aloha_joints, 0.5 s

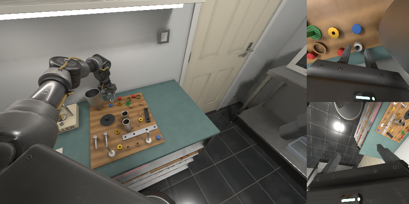R joints 151 41 -79 139 -68 58 -137, 266 -183 488, 11 16 -98, 20 96 18, 110. L joints 85 41 -115 42 -68 18 108, 592 548 42, 0 0 -100, -22 98 0, 39. Torso joints 814. Base. Head 21 46. Camera 125 29 650, 64 25 -72, 36 -93 0
[1.481, 0.720, -1.999, 0.731, -1.181, 0.311, 1.882, 0.35, 2.634, 0.720, -1.379, 2.430, -1.181, 1.018, -2.394, 1.00, 0.814, 0.000, 0.000, 0.000, 0.371, 0.808]

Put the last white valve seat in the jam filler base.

[1.450, 0.705, -1.997, 0.702, -1.158, 0.318, 1.878, 0.35, 2.634, 0.720, -1.379, 2.430, -1.181, 1.017, -2.394, 1.00, 0.814, 0.000, 0.000, 0.000, 0.369, 0.807]
